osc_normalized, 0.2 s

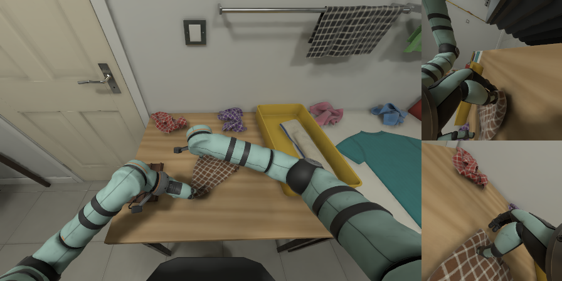R 542 34 55, 1 -1 -100, 100 -6 1, 46, tips 13 10 105, 18 69 106, 3 69 106. L 361 69 50, 30 -23 -92, 23 96 -16, 0, tips 15 -40 103, 19 -45 106, 4 -34 103. Base. Head 0 40. Camera 148 1 558, 67 0 -74, 0 -100 0

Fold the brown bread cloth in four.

[0.006, 0.005, 0.002, 0.010, 0.000, 0.200, -0.04, 0.005, 0.014, 0.000, -0.003, -0.014, 0.000, 0.000, -0.011, 0.000, 0.000, 0.000, 0.000, 0.000, 0.000, 0.000, 1.00, 0.000, 0.000, 0.000, 0.000, 0.000, 0.000, 0.000, 0.000, 0.000, 0.000, 0.000, 0.000, 0.000, 0.000]
